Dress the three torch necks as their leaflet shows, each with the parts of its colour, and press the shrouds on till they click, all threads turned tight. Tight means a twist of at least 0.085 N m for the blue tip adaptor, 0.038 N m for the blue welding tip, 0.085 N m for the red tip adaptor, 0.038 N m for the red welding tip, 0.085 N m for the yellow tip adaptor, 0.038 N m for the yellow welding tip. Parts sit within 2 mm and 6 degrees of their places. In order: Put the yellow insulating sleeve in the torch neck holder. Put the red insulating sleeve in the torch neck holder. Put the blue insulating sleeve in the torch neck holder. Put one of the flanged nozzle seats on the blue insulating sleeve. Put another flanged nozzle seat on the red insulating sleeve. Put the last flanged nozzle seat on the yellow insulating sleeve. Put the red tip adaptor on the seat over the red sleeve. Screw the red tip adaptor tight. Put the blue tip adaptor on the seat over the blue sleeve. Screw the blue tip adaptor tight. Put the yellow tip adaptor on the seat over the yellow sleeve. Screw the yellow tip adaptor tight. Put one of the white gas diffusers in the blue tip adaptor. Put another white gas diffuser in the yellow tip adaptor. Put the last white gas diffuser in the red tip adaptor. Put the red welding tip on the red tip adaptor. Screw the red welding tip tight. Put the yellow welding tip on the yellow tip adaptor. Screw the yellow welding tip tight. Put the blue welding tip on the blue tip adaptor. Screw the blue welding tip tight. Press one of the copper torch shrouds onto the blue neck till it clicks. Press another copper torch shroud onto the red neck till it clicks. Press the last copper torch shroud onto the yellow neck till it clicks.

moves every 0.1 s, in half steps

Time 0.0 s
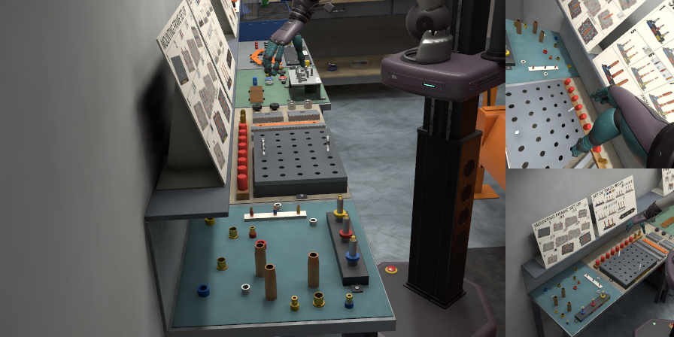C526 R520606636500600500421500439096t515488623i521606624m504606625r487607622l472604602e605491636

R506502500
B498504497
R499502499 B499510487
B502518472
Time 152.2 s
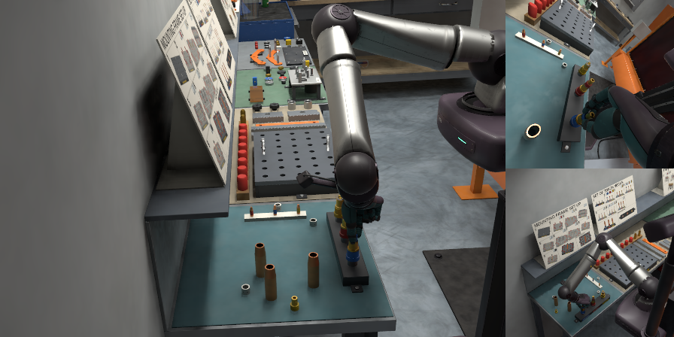C526 R545657489500600500536500593009t515535624i524558626m506559625r490542556l478541551e541556533

R504498502500556500500
R506498503500538500500
hold
Rt506522491
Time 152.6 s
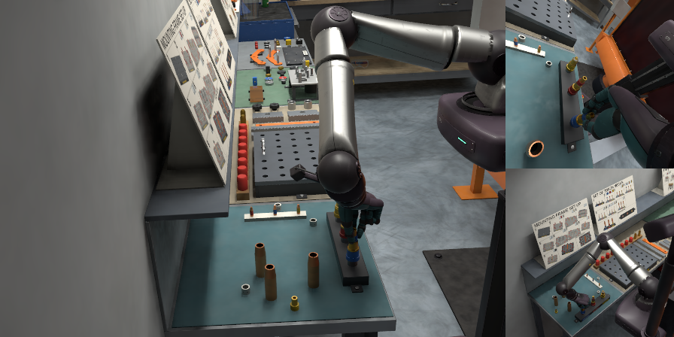C526 R545657489500600501556500583009t513535624i524558626m507559625r490543556l478541551e541558536

hold
hold
R506498500499510499500t507522492
R506498500499520499500
R506498500499528499500
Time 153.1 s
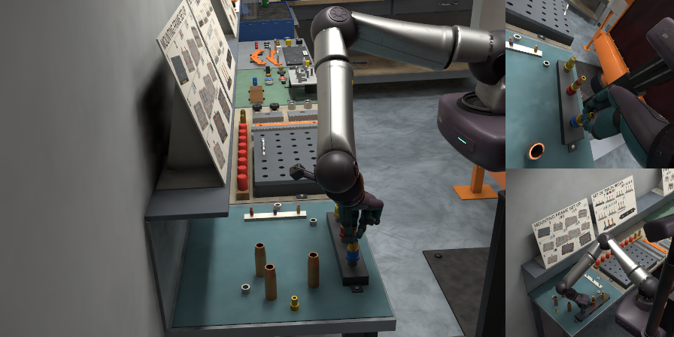C526 R545657489500600501560499580009t513534624i524558626m507559625r490543556l478541551e541558537

R504498502497530500500
Rt508523491
R504500502499510501500
hold
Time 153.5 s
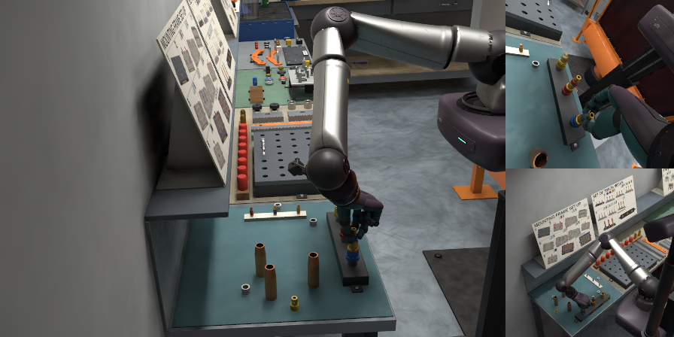C526 R545657489500600500570500572009t513534624i524558626m506558624r490543556l478541551e541559539

R504498502500500500500
R504498502t510523491
hold
R501498501500500500500
hold
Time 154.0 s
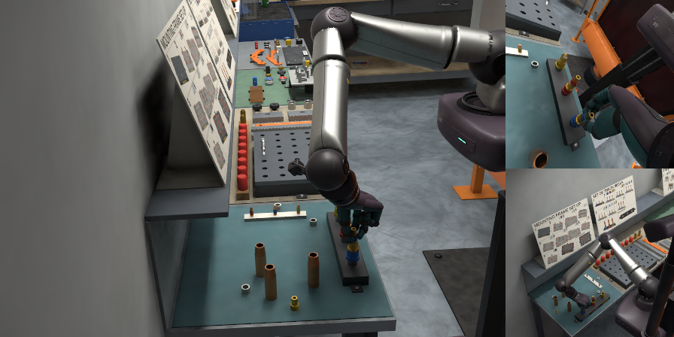C526 R545657489500600501571499571009t514534624i524558626m506558624r490543556l478541551e541559539

hold
hold
R501498501500500500500
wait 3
R504498502499500501500t506516494i498490496m499494497
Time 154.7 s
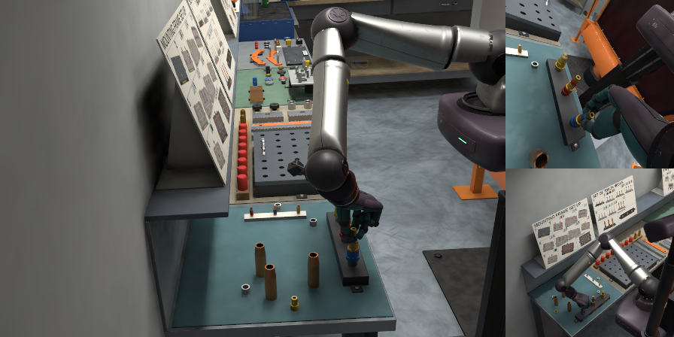C526 R545657489501600501571499571009t515534624i524558626m506558624r490543556l478541551e541559539

R504498502499498501500t502505499i499497499m500498499
R504496502t500499500i500501500m500501500
R504492502497498500500t500497500i500504500m501504500
R504472502499496499500t501495500i500507500m500506500r500500501
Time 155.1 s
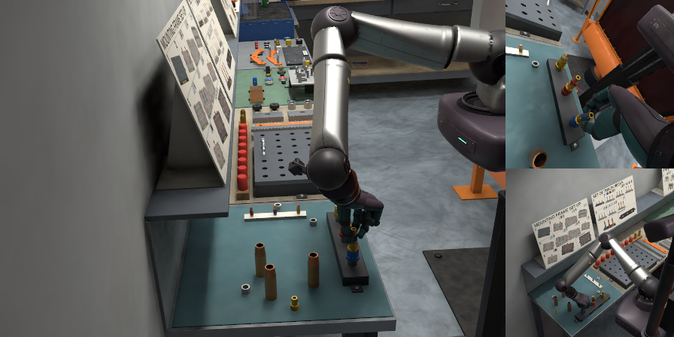C526 R545656488500600500570500572015t514531624i524561626m506561624r490543556l478541551e541558539

R501448499500488500500t501492499i500510499m500509500r500497503l501498503
R492428488500468500500t501494500i500507500m500506501r500498506l500498505
R479424475500446500500t500497500i500503500r500499504l500499504
R462456451500430500500r500500503l500500502
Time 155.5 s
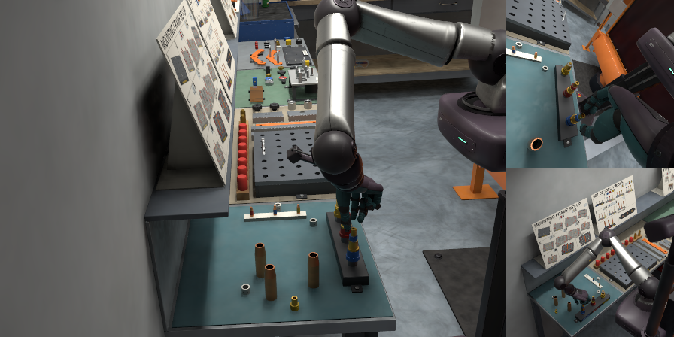C526 R543645486500600500554500584029t515525624i524569626m506568625r490541561l478540555e542552537

R444498429500422500500r500500502l501500502
R433534415501420501500r500500502
R430550412501420501500r500500502
R428558416500420503500r500500502l500500502
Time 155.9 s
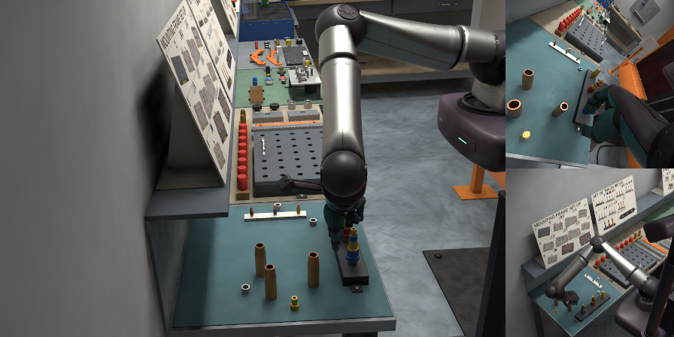C526 R534649474501600500517500599028t515525624i524568626m507568625r490541563l479539557e541554522

R428562425499426501500r500500502
R424568440499446501500r500500502l500500502
R422572459r500500502
R426570477
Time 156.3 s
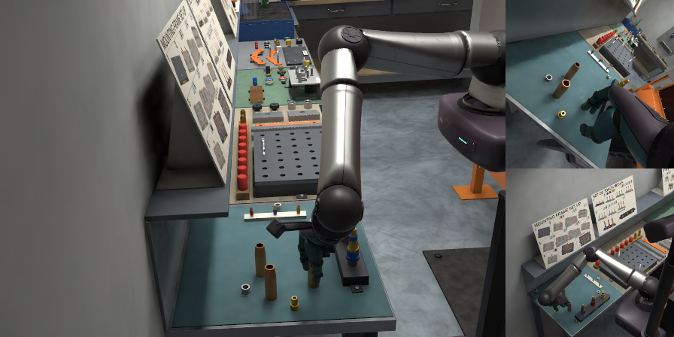C526 R519661462501600501482500598028t515525624i524568626m507568625r490540566l478539559e541562510

R437564491
R455554499
R472544502
R489528503
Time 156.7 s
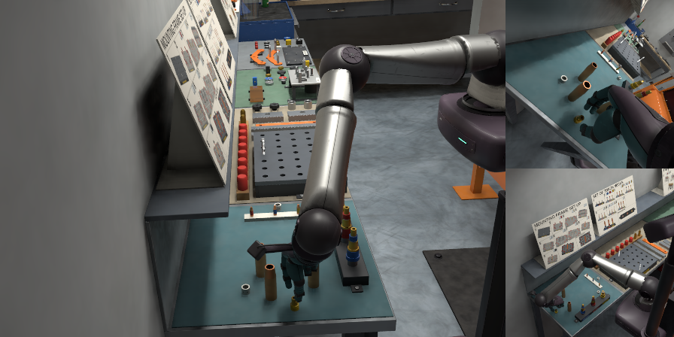C526 R512670462501600500482500598028t515525624i524568626m507568625r490540566l478539559e542571506

hold
hold
hold
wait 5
R503516506
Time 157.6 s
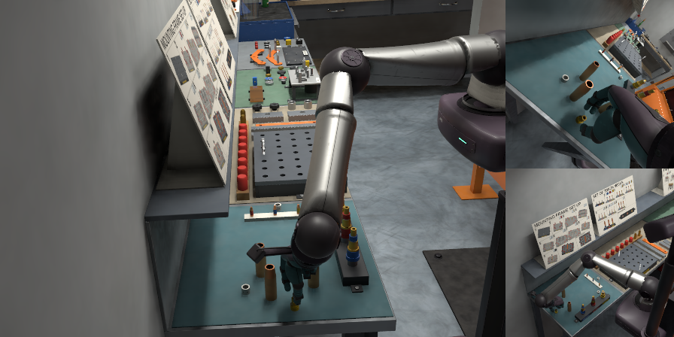C526 R511672462500600500482500598028t515525624i524568626m507568625r490540566l478539559e542572505

R504532507
R504542507
R503538503
R503524503
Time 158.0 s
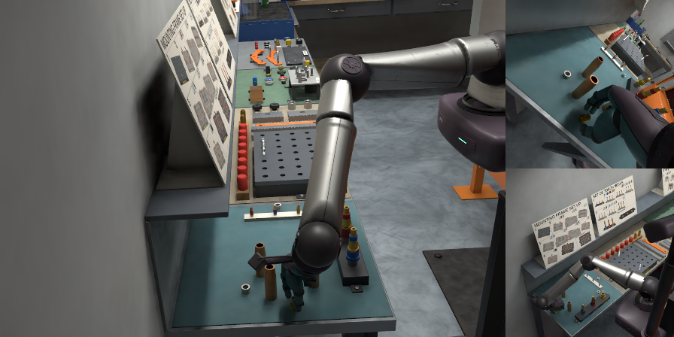C526 R511677462500600500482500598028t515525624i524568626m507568625r490540566l478539559e542576504

hold
R503502503
hold
hold
Rt500505500i500494500m500495500
